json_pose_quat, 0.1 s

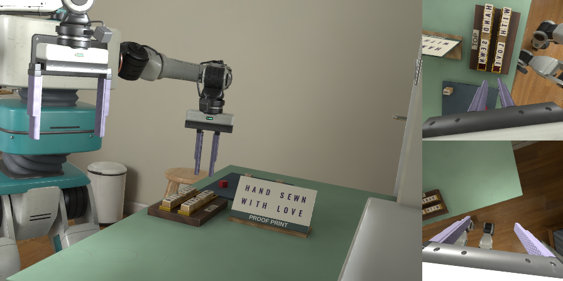R 417 -141 227, 0 0 -100, 0 -100 0, 128. L 317 333 82, 0 0 -100, -73 -68 0, 28. Base. Camera 1331 -632 418, -71 68 -17, 68 73 11
{"right": {"position": [0.417, -0.141, 0.227], "rotation": [0.000, -1.000, 0.000, 0.001], "gripper": 0.128}, "left": {"position": [0.317, 0.333, 0.082], "rotation": [0.001, 0.916, -0.401, -0.001], "gripper": 0.028}, "base": [0.000, 0.000, 0.000]}

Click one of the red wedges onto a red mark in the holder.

{"left": {"position": [0.302, 0.389, 0.082], "rotation": [0.001, 0.971, -0.240, 0.000]}}
